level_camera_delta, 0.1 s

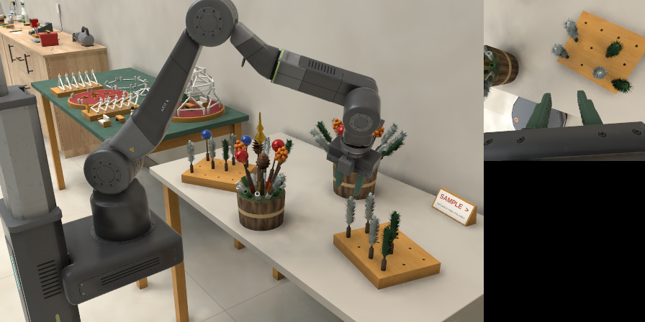R 242 518 1064, 0 93 36, 79 22 -57, 39. Base. Camera 756, -1 39 92, 100 3 0

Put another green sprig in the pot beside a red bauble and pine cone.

R542513474488495493500 B500500500
